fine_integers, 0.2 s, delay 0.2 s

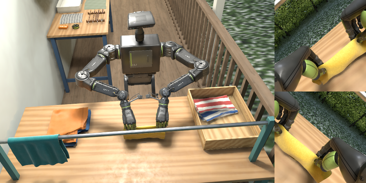R 573 -81 911, 15 10 -98, 97 18 17, 4, tips 18 30 124, 22 49 125, 4 47 126, -12 47 122, -27 49 109. L 571 73 912, 14 -10 -98, -97 18 -16, 5, tips 17 -28 125, 18 -49 125, 3 -47 126, -13 -47 121, -28 -49 109. Base. Camera 1586 -81 2119, -75 2 -66, 6 100 -3
57289,-8053,91074,19585,23776,2712,365,1825,2961,12391,2167,4925,12528,368,4727,12563,-1227,4727,12195,-2719,4909,10944,57118,7258,91213,-19648,23777,-2644,463,1652,-2841,12463,1830,-4904,12498,269,-4703,12609,-1268,-4681,12126,-2760,-4870,10934,0,0,0

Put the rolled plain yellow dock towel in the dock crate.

57301,-8117,92592,19594,23765,2668,13,1773,5279,11600,1918,3468,11911,488,4067,12177,-1226,4744,12192,-2706,4994,10943,57177,7380,92725,-19658,23764,-2598,0,1787,-5478,11569,1957,-3428,11887,447,-4048,12200,-1261,-4707,12160,-2728,-4882,10929,6,2,0
